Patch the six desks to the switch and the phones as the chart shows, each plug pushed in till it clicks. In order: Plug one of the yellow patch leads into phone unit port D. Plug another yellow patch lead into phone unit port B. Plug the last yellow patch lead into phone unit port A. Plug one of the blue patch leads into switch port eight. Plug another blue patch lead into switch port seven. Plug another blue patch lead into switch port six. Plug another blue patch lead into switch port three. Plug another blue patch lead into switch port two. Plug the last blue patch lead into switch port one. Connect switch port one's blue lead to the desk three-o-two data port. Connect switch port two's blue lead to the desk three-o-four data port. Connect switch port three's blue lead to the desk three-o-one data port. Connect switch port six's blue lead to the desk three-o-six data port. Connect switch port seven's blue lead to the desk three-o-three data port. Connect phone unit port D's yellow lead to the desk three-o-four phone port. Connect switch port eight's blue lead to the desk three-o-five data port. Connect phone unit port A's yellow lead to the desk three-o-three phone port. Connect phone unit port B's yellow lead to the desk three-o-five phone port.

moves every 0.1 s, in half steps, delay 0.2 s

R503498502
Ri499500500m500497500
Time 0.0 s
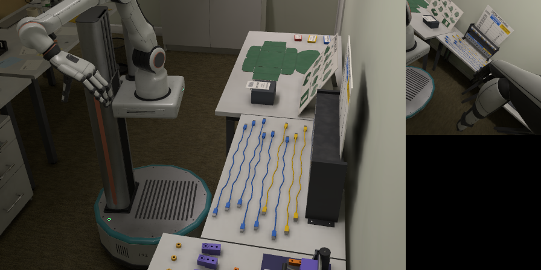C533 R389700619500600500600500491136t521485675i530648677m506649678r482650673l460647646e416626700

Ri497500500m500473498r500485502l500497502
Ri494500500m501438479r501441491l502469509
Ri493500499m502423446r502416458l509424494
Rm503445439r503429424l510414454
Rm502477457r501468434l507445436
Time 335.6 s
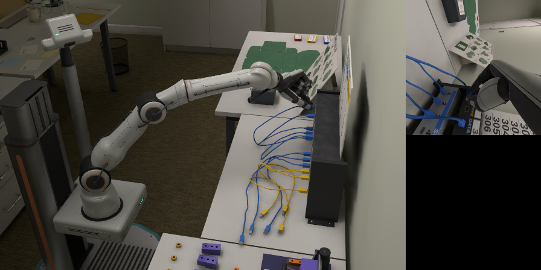C533 R601736659574565483526495596000t523551676i524580678m509565589r486561579l469560572e449711618

Rt500514496i501486495
R502502497t500505499i500495499
Rt500499500i500501500
Rt501499500i501501500
R502502497t500498500i500501500
Rt500498500i500502500
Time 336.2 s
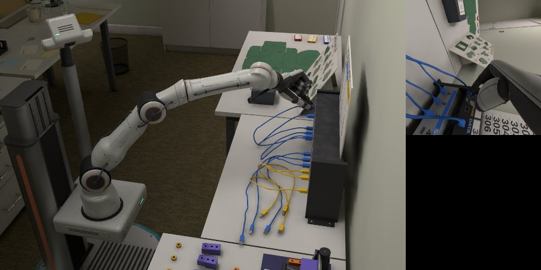C533 R601736659574565483526495596002t523550676i523581679m509564589r486561579l469560572e448711618

Rt500497500i500503500
Ri500503499
Rt500501500i499503500m500499502r500499502l500499502
Rt499501500i499502500m500501505r500496505
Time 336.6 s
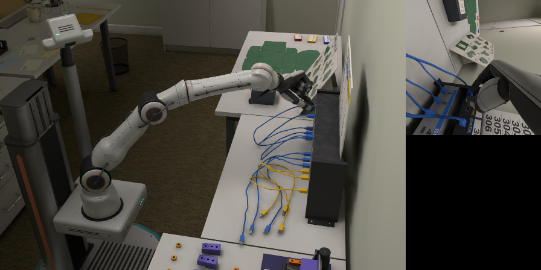C533 R602736659574565483526495596005t523548676i523584679m509565589r486561579l469560572e449711617

R496498500t499500500i499501500m500499507r500497508l501497507
R487500499497498501500m499498511r500499505l501499504
R478500500494498501500t499502501i500496500m499497512r500500510l501498509
R475502503493498500500t499504500i500495500
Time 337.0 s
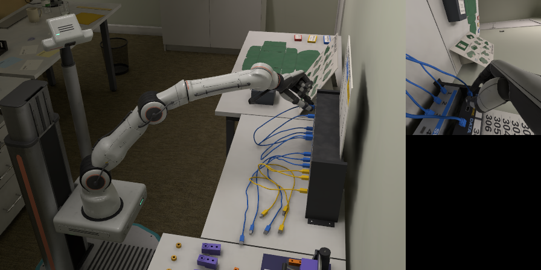C533 R602736659574565483526495596007t522548676i522587678m510564593r486557584l469558575e448711617

R475502503494498501500i500494500m500500504
R484502499497498501500t500506500i500494500
Ri500494500
Rt500504500i501493500
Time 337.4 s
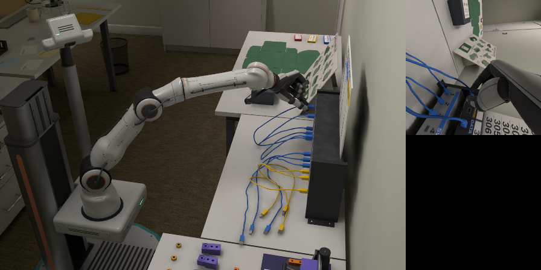C533 R597737659574564482524500597000t521550677i522582678m509561605r486557594l469556584e444707618

Rt500505500i500498500
Rt500506498i501492497r500500499
R499498497t501515495i503483494m500500496r500500496l501500497
Rt502523492i504477491l501501496
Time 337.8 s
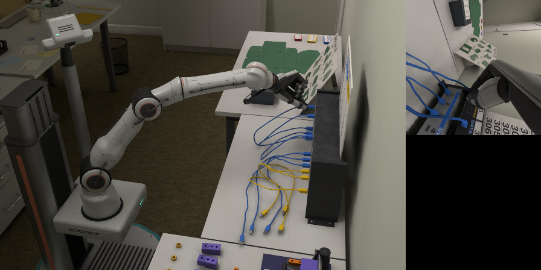C533 R596737659575564482524500597000t521554677i523578680m509562605r486557594l469556584e444707617

Rt502525492i504477491m500500495r500500496
Rm500500495r500500496l501501496
R499496497r500500496
R502494501t502524492m500500496r500500496l500501497
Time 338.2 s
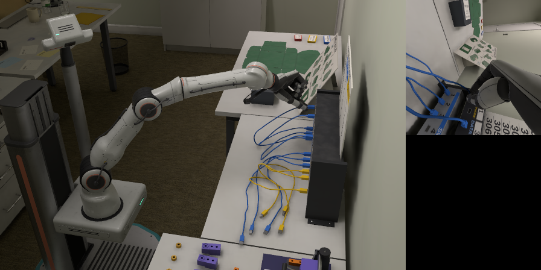C533 R597737660574564482524500597000t522554677i523574679m509562601r486557590l470557581e444707617

R504494500m500500496r500501496l500501497
R508494498
R510496495m500500496r499501496l500501497
R514496492498500499500m500500496r499501496l500501497
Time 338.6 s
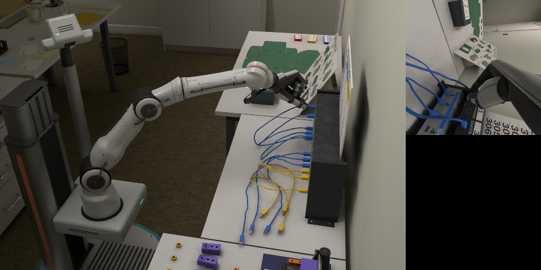C533 R597737660574564482524500597000t521556677i523577679m509562596r486558585l470558577e444708618

R516496489
R518498490m500502498r500502498
R519500488
hold
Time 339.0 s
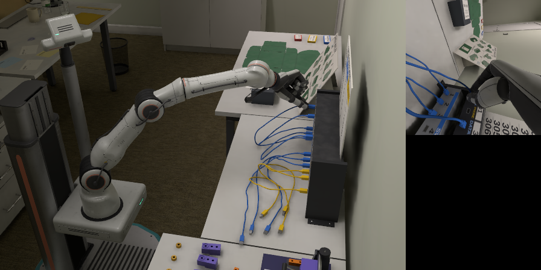C533 R598737660574565482524500597000t522556677i523576679m509562591r486559581l469559573e446709618

hold
R505500492
R496500491m500500499r499501499
R496498491t500516494i503483494m500499503r500500502l501499502
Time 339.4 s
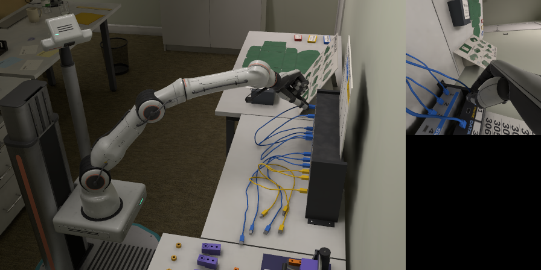C533 R598737660574565482524500597000t523555677i523576679m509564590r486560580l469559573e447710618

R499498494t499503498i500497498m500496506r500499505l501499505
Rt499493499i499511500m500499513r500499509l501497510
Rt499492500i498512500m500500511r500498506
Rt499492500i499508499r500499503
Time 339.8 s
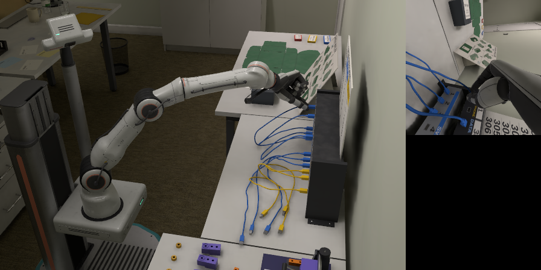C533 R597737659574564482524500597000t522555677i523578679m509562593r486560582l470558575e445708617

Rt500496500i500502499m500500503r500500503l500500503
Rt500499500i500498499m500500502r500500503l500500502
Rt500501500i500499500r500500503
Rt500501500r500499502
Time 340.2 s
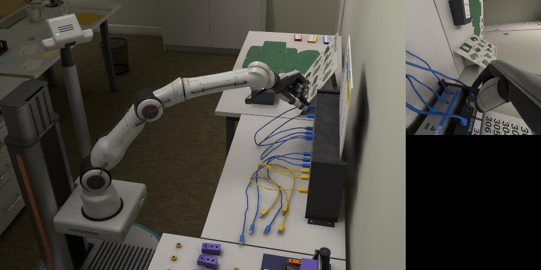C533 R598737658574564481524500597006t521547676i522586678m509562604r486558589l470556583e445708617

Rr500499502
Rr500499502
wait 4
R497496498
hold
hold
hold
R483486501
R466472505t500497500i499503500
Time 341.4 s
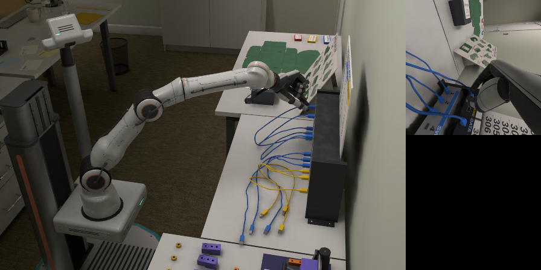C533 R598737659574564481524500597005t521548676i522585678m509562605r486557594l469556584e445708617

R440458509t500491500i499509500
R418460510500504500500t500486500i499514500
R407468493500512500500t500488500
R403482474499520502500
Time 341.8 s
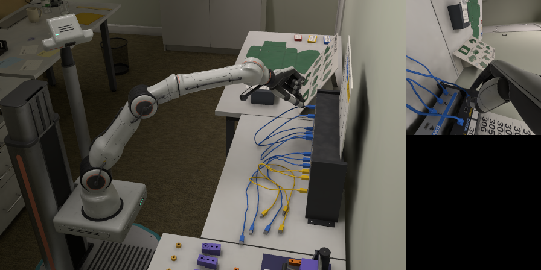C533 R591732660575564481524500597009t521545676i522588678m509562606r486557594l469556584e438703617

R404494458501524503500
R404498453501526503500
R403500451499530502500
R406498450499530502500
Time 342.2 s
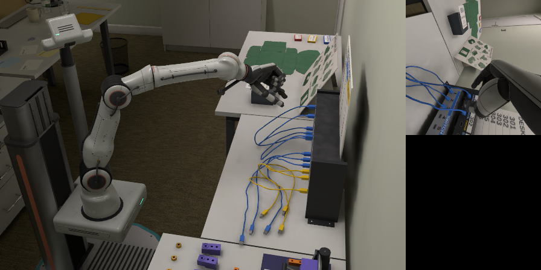C533 R570728655572563473536499593027t521533676i521599678m509562606r486557594l469556584e416691613

R408502444498530503500
R418504436498532503500
R430510427500534504500
R442514416501534503500
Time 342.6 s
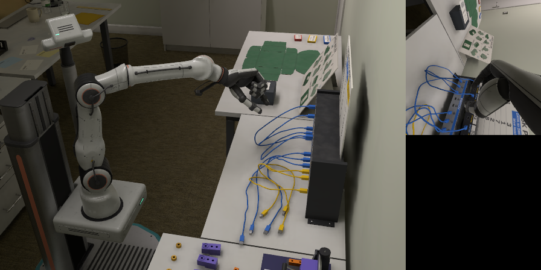C533 R550728643565563458555499584027t521533676i521600678m509562605r486557594l469556584e395687608

R456518406499534502500
R468522401498534503500
R479526399498534503500
R485528396497534501500
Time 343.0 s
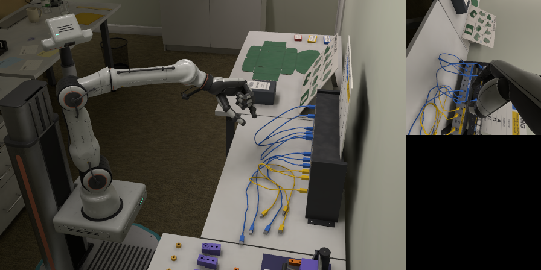C533 R536731626553564445573498569027t521533676i521600678m509562605r486557594l469556584e382687603

R487530397497532501500
R487528394499532502500
R488526395499532502500
R488528395497532501500
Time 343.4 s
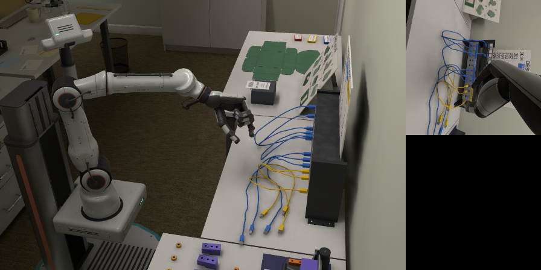C533 R531738603539565434587499550027t521533676i521600678m509562605r486557594l469556584e379687603

R487530394497532501500
R488528393497532501500
R489528394497532501500
R488530395497532501500
